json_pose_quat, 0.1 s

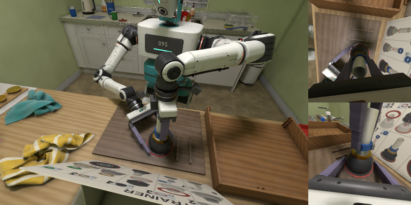R 524 141 846, 44 80 -41, 87 -49 0, 112. L 524 148 931, 0 0 -100, 88 47 0, 51. Base. Camera 847 240 1357, -70 -28 -66, -39 92 3
{"right": {"position": [0.524, 0.141, 0.846], "rotation": [0.274, -0.725, -0.426, -0.467], "gripper": 0.112}, "left": {"position": [0.524, 0.148, 0.931], "rotation": [0.001, 0.513, 0.859, -0.002], "gripper": 0.051}, "base": [0.000, 0.000, 0.000]}

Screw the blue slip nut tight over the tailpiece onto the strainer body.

{"right": {"position": [0.523, 0.141, 0.843], "rotation": [0.272, -0.727, -0.427, -0.463], "gripper": 0.103}, "left": {"position": [0.524, 0.148, 0.926], "rotation": [0.000, 0.513, 0.859, -0.002], "gripper": 0.041}}
